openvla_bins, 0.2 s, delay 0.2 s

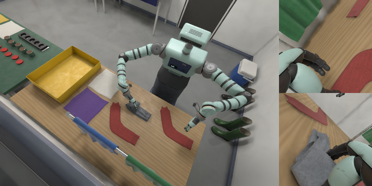R -53 103 1114, 7 66 75, 65 54 -53, 81, tips 13 -8 104, 18 87 105, 3 87 105. L 347 240 930, -10 52 85, 67 -60 44, 40, tips 13 -13 104, 18 -66 106, 3 -66 106. Base. Camera 1832, 10 -52 -85

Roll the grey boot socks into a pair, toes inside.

128 128 128 124 131 126 209 128 136 129 127 123 129 128 126 128 128 128 128 128 128 128 128 128 128 128 128 128 128 128 128 128 128 128 128
